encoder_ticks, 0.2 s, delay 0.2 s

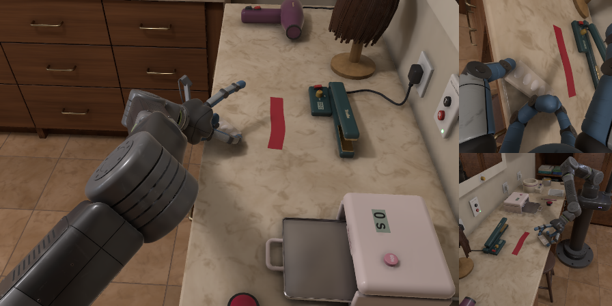R joints -132 -64 -124 85 61 -56 11, 706 -260 19, 55 -58 -60, -72 -69 0, 85, tips 0 -52 147, 113 0 129, 0 49 147, 21 0 94. Camera -76 -324 691, 72 5 -70, 6 -100 0
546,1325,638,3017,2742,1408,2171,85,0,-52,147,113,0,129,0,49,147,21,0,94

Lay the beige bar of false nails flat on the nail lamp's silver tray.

622,1413,678,3102,2803,1377,2177,70,0,-41,146,115,0,127,0,35,145,20,0,94
